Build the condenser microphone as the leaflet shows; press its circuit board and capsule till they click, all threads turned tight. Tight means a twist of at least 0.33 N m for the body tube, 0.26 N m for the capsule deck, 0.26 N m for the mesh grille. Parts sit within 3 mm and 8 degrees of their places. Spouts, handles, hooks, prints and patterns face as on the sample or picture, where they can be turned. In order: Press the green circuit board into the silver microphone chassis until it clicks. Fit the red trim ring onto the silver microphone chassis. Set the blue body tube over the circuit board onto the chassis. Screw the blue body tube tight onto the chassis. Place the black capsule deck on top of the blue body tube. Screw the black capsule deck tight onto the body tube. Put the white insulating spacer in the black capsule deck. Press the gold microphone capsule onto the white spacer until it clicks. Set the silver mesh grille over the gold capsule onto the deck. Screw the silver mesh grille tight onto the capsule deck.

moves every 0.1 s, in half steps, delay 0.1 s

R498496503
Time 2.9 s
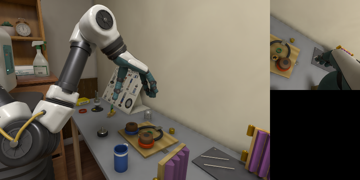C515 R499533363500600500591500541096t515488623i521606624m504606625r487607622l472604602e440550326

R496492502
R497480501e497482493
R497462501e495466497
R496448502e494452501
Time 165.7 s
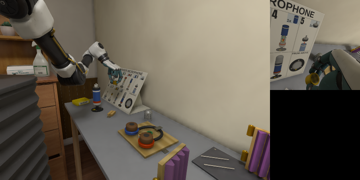C515 R466546482500600499599500489020t515529624i524563625m506565625r490543556l478542551e429525410

R391480526502488501500
R396486522500490500500
R411498515500494500500
R437510508500496500500
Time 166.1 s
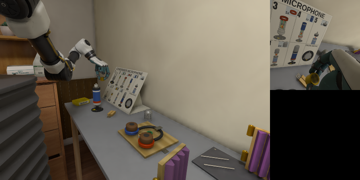C515 R444542488500600499600500497020t515529624i524563625m506565625r490543556l478542551e414521413

R463512502
R484506499
R497500498502500501500
Rt500514496
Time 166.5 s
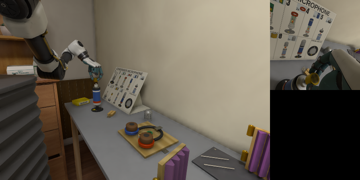C515 R435544489500600499600500499020t515529624i524563625m506565625r490543556l478542551e408519413

hold
hold
R497502498
R497510498
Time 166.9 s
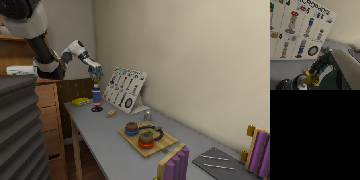C515 R435545489500600500600500499020t514529624i524563625m506565625r490543556l478542551e408520412

R499514497501500498500
R499514497
R499512497
R498512496
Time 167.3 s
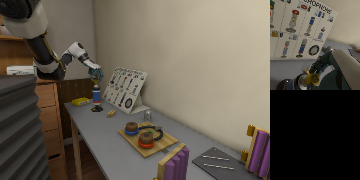C515 R435547489500600500600500499020t514529624i524563625m506565625r490543556l478542551e408521412

hold
hold
R498498499
hold
